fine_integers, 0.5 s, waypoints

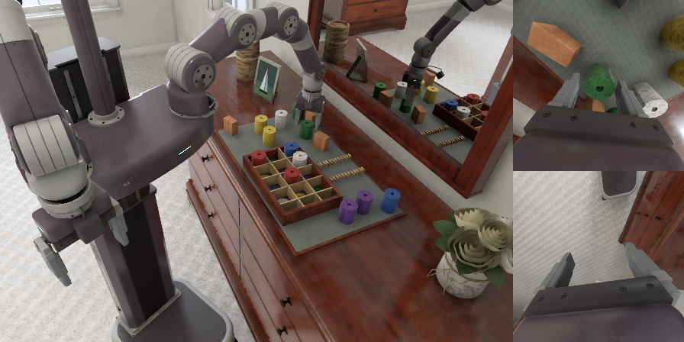R 318 -262 361, 0 0 -100, 0 100 0, 94. L 129 672 64, 0 0 -100, -95 -31 0, 66. Base. Camera 761 -384 877, -48 58 -65, 76 65 2
31822,-26181,36116,-1,-31404,10,9400,12872,67219,6448,25427,-18414,-13,6563,0,0,0

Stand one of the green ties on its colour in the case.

31831,-26180,36110,-1,-31406,-5,9400,12825,67209,6492,25466,-18445,-1,4224,3,-2,-2
